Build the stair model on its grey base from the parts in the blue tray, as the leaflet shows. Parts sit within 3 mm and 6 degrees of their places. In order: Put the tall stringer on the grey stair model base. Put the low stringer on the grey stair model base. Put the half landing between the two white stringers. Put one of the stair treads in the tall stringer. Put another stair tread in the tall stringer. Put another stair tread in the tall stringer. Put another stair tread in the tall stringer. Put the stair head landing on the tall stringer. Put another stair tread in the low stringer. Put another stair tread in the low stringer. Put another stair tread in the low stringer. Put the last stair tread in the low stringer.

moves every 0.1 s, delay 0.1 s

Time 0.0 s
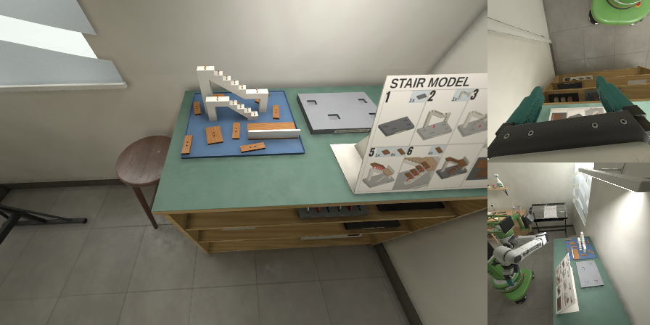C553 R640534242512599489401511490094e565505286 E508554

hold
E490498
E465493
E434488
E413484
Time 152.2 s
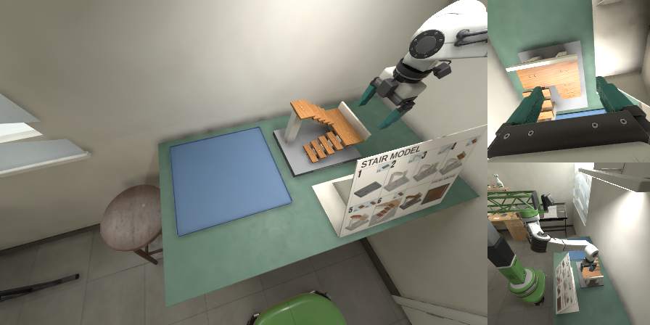C560 R602598350500600500529500404094e629505275 E483560

hold
hold
hold
hold
hold
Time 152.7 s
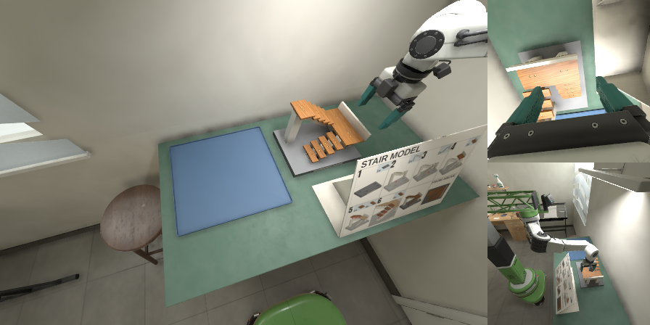C560 R602598350500600500529500404094e629505275 E483560

done
